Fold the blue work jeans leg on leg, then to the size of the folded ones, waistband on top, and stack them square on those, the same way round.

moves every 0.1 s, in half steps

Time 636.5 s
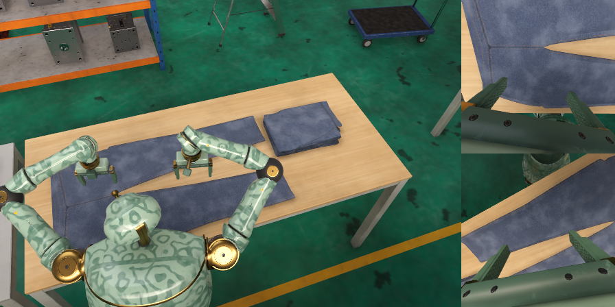C552 R468791448501600499401500489110e536755431 L375808450500600499599500511110e319767406

hold
E490498
E465495
E432490
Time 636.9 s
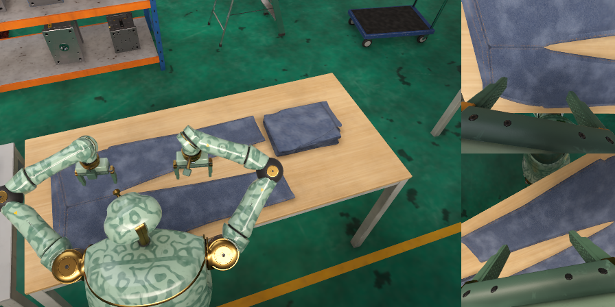C552 R468791448501600499401500489110e536755431 L375808450500600499599500511110e319767406

E402485
R501498498 E385482
E386482
L501498498 E406486
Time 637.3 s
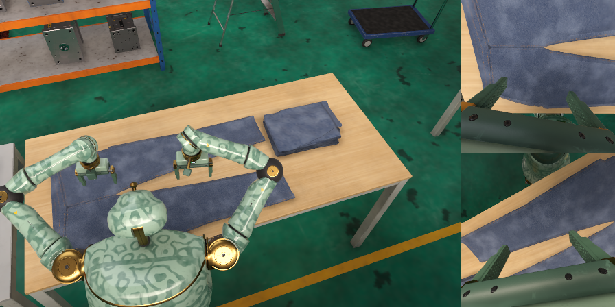C552 R468791448501600499401500489110e536755431 L375808450500600499599500511110e319767407

E441491
hold
hold
hold
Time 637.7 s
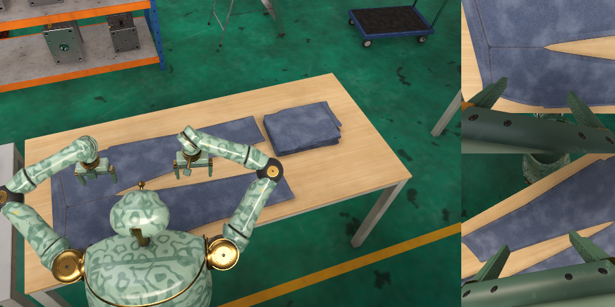C552 R468791448501600499401500489110e536755431 L375808450500600499599500511110e319767406

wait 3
E498500
E484499
E456497
E423494
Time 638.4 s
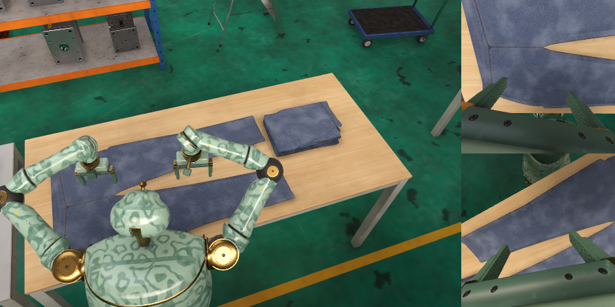C552 R468791448501600499401500489110e536755431 L375808450500600499599500511110e319767406

E396492
E385492
E392492
R499500498 E417494
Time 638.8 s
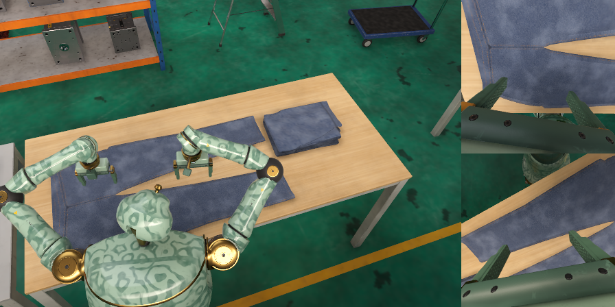C552 R468791448501600499401500489110e536755431 L375808450500600499599500511110e319767406

E451497
hold
hold
hold
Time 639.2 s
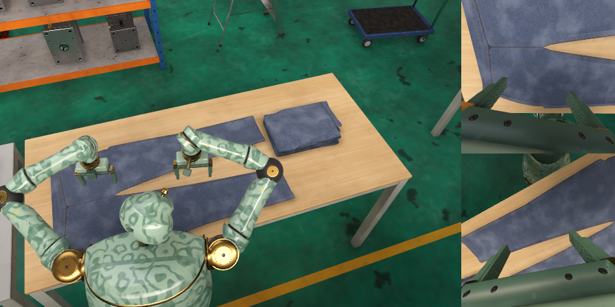C552 R468791448501600499401500489110e536755431 L375808450500600499599500511110e319767406

hold
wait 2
E504502
E523511
E554527
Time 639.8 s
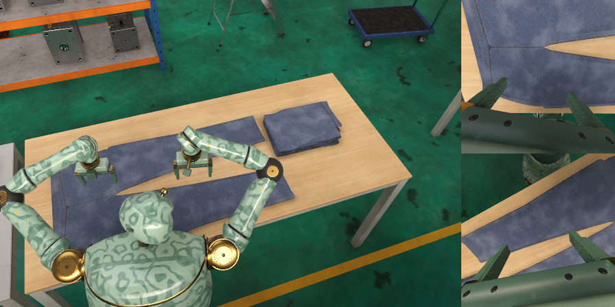C552 R468791448501600499401500489110e536755431 L375808450500600499599500511110e319767406

E588543
E613556
E624562
E617559
